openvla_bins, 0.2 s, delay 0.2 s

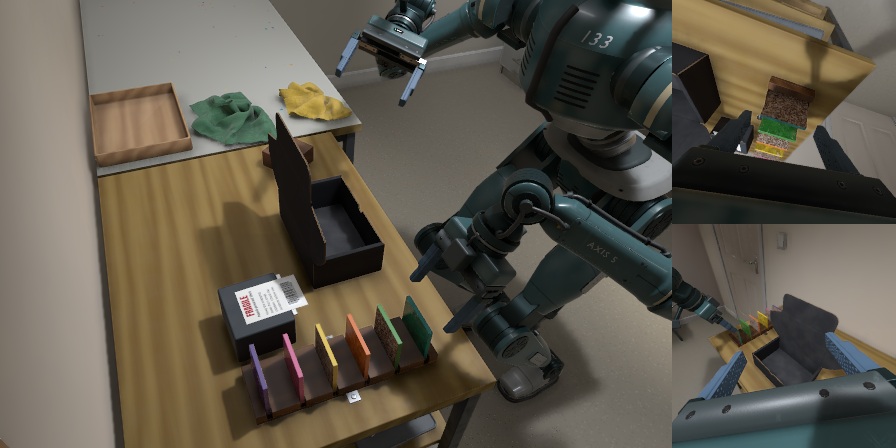R 63 -243 896, -41 83 -37, -90 -43 3, 110. L 149 113 779, -48 72 51, 41 69 -59, 87. Base. Camera 725, 3 -72 -70

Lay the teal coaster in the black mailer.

128 128 128 128 128 128 255 127 129 129 125 128 130 202 128 128 128
